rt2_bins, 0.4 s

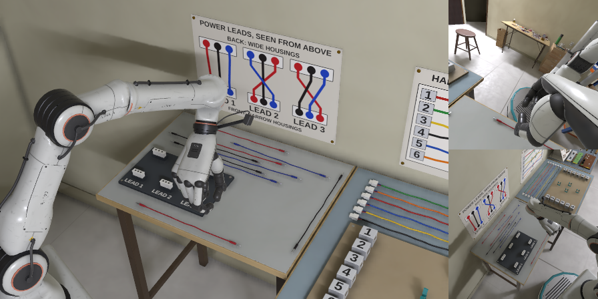R 555 -81 915, 7 -19 -98, -93 -36 0, 4, tips 24 48 155, 25 85 157, 9 62 106, -14 57 94, -30 55 85. Base. Camera -66 -1007 2030, 45 62 -64, 78 -62 -6

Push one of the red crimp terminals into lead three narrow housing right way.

0 129 128 103 128 128 128 247 128 128 128 128 128 128 128 128 128 128 128 128 128 128 128 128 128 128
